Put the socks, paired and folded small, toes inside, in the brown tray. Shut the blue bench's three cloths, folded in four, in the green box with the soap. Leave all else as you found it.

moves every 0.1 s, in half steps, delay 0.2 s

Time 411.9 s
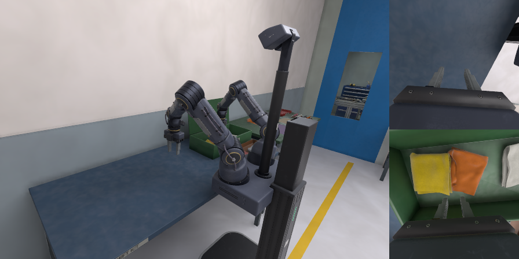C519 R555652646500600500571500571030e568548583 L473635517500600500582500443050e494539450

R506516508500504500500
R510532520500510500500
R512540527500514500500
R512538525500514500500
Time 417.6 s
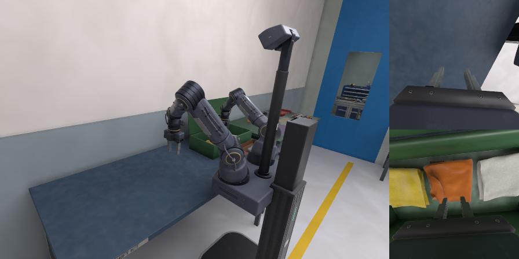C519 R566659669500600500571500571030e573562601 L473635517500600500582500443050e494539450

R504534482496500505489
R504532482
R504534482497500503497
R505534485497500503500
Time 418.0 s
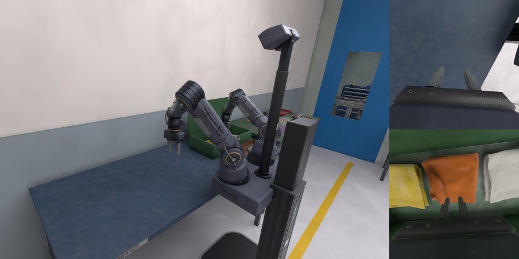C519 R567667666497600497571504571019e573564602 L473635517500600500582500443050e494539450

R505534485496500505496
R504534482496500505500
R506534483497500503500e497518509
R504526489
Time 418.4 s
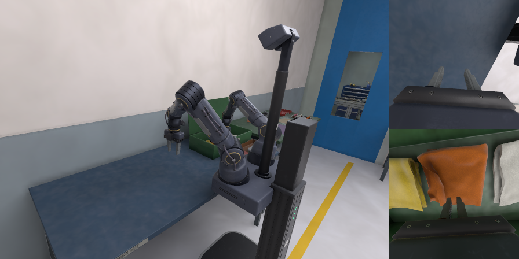C519 R567674663494600495570508571012e574566604 L473635517500600500582500443050e494539450

R501518496
R501516498
R501514498500500500506
R501508498
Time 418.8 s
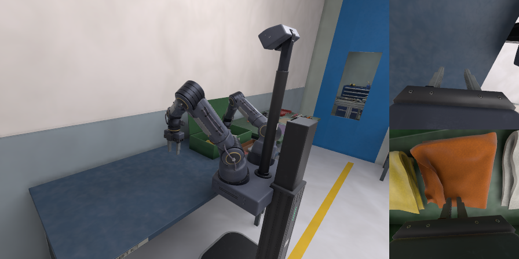C519 R568680661494600494570509570012e574569606 L473635517500600500582500443050e494539450

hold
hold
R503506499500500500506
R501506498
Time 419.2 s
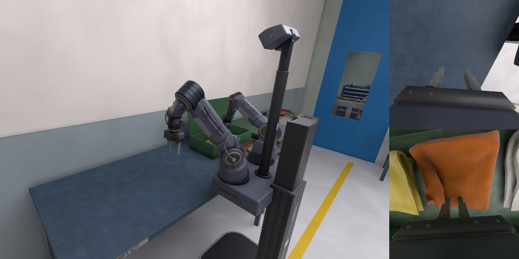C519 R567681661494600494570509571018e573570606 L473635517500600500582500443050e494539450

R501506496503500499507
R498506493503500497500
R498506493503500497506
R496506492
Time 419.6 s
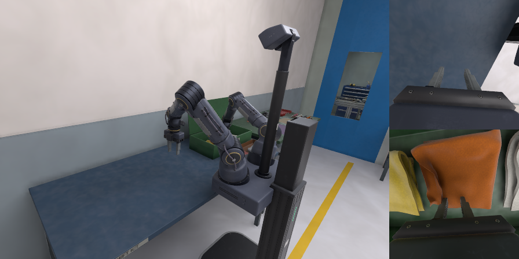C519 R567680661494600495570508571030e573570606 L473635517500600500582500443050e494539450

R498506493500500500506
R497504490500500500500
R496506492501500498506
R495504490
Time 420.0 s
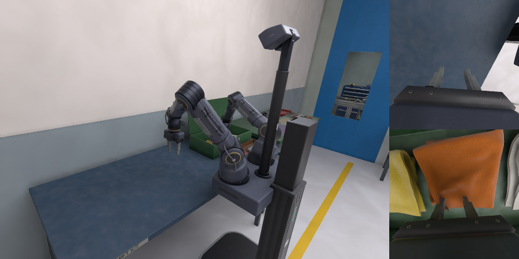C519 R566681660496600497570505571042e571569604 L473635517500600500582500443050e494539450

R497504490500500500507
R497504490
R498504493500500500506
R496504492
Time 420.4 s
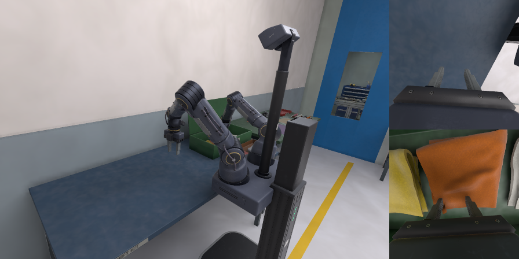C519 R565681658497600498570503571055e570568603 L473635517500600500582500443050e494539450

R496504492498500499506
R495504490
R496504492500500500506
R497504490
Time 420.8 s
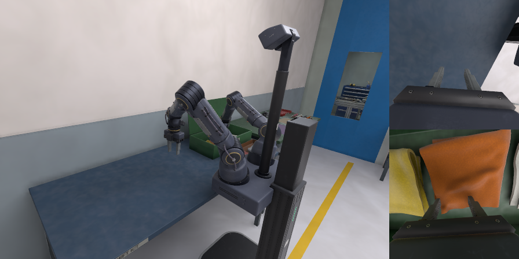C519 R564681657498600498570502571067e569568602 L473635517500600500582500443050e494539450

R496504492
R495504490
hold
R498504493
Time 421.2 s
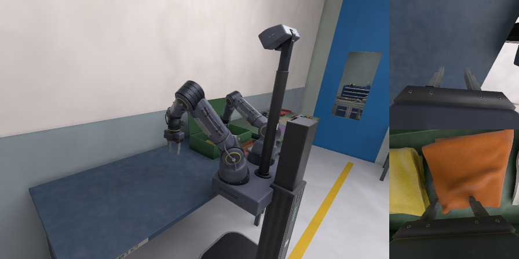C519 R563681656499600499571502571073e568568601 L473635517500600500582500443050e494539450

R499502496
R499492496
R499482496500500500500
R501474498503500499500
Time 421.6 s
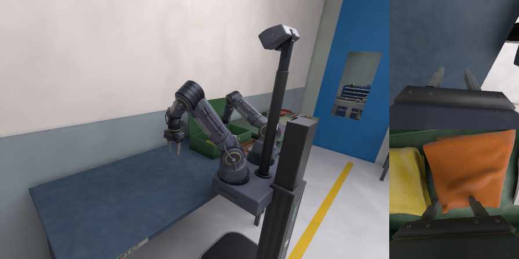C519 R562681656499600499570502571073e567567600 L473635517500600500582500443050e494539450

R501470498503500499503
R497462497
R494452498500500500504e495480479
R492446499e495478477
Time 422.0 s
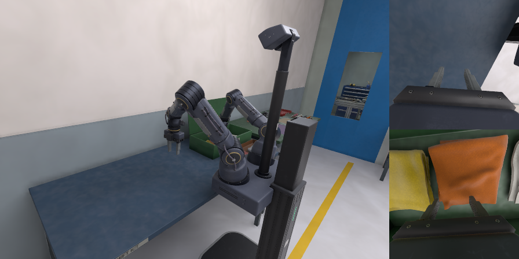C519 R562676655499600500570500571074e567564598 L473635517500600500582500443050e494539450

R489444496500500500503
R489446496
R492450497
R496470499
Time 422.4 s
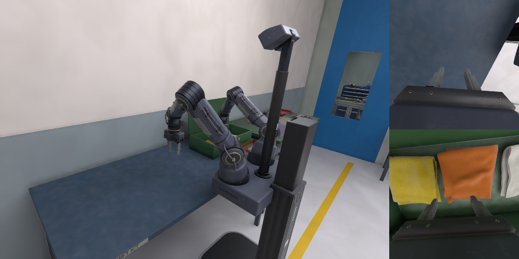C519 R560665655499600500571500571080e567559594 L473635517500600500582500443050e494539450

hold
R501498498
hold
R501496498500500500503
R501480496
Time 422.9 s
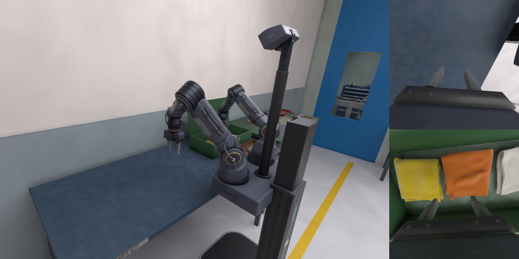C519 R559659655500600500571500571080e568555591 L473635517500600500582500443050e494539450

R501462492499500497505
R503448486497502497500
R502444482
R502442475496502499500
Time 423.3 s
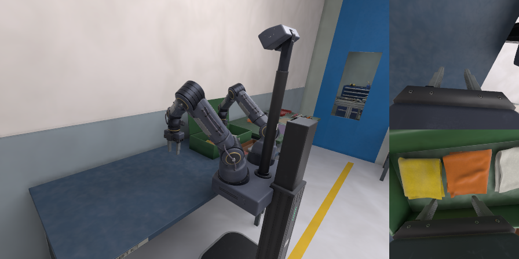C519 R559654654501600499571500571085e569553590 L473635517500600500582500443050e494539450

R503448473497504497505
R504458472497504497500
R500472468497504497500e495484473
R502484463495502496500
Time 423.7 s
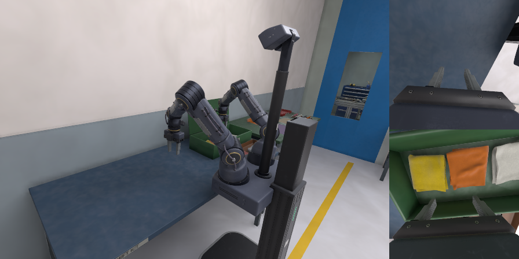C519 R559643649502600498572500569090e571547584 L473635517500600500582500443050e494539450

R502496458495502496505
R505500449495504496500
R504502440495506496500
R505500432495506496500
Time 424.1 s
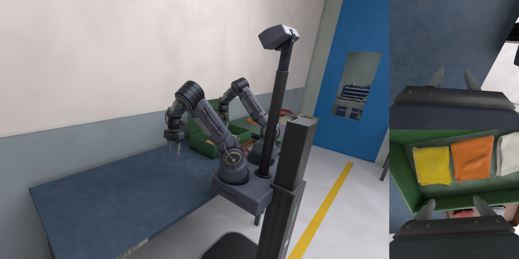C519 R559641641505600494574500568095e570543579 L473635517500600500582500443050e494539450

R504500427495504496505
R504502421496504494500
R506504417494506494503e498484453
R508504418493506495500e499484453
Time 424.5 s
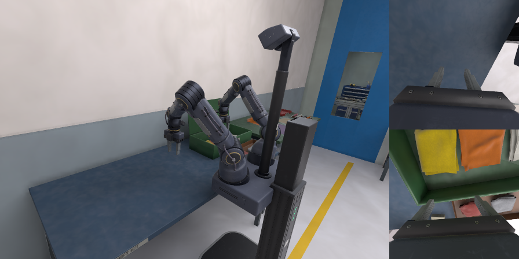C519 R559641629507599491576501565100e571539571 L473635517500600500582500443050e494539450

R509502419493506495500e503484455
R511502421495506496500e506484458
R511504426495504496505e508486460
R513504433495504496500e507488467
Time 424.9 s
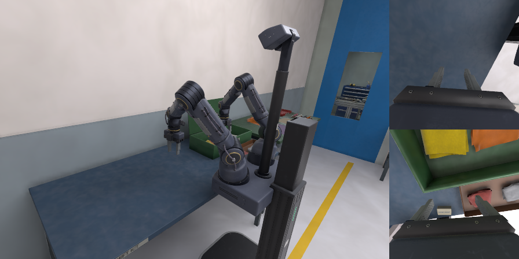C519 R560642610510599487579500561103e571535561 L473635517500600500582500443050e494539450

R514506437495504496500e509490469
R515508444496504499500e507492475
R517514446496504499500e505494479
R518520447496504499500
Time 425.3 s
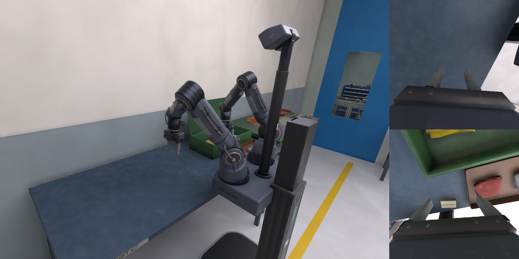C519 R563643596512598484581500559108e573532553 L473635517500600500582500443050e494539450

R518526447497502497500
R520530448497502497500
R520534448496502499500
R519536452496504499500
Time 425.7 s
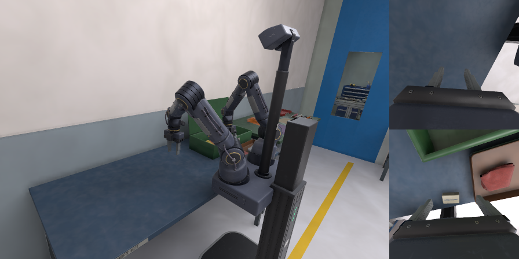C519 R566648585513597481582500557108e574531549 L473635517500600500582500443050e494539450

R520538454
R520540456498502499500
R519540458498502499500
R517536464496502499500e476516507
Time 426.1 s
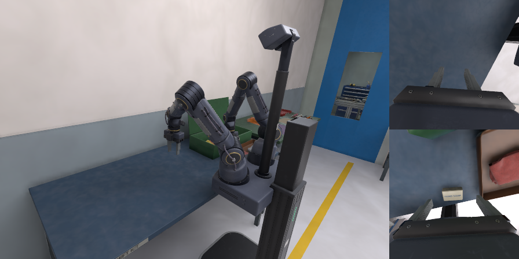C519 R569655577514597479583500556108e572532548 L473635517500600500582500443050e494539450

R517532470
R514526477498502499500
R510520482
R508512490
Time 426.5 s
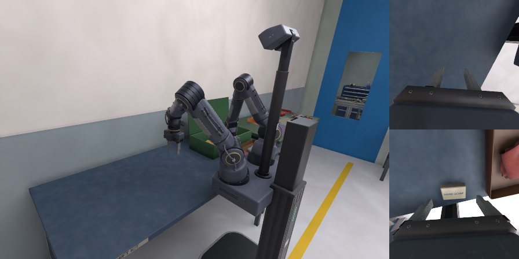C519 R572663568515596477584500555108e568535550 L473635517500600500582500443050e494540450

hold
hold
hold
hold
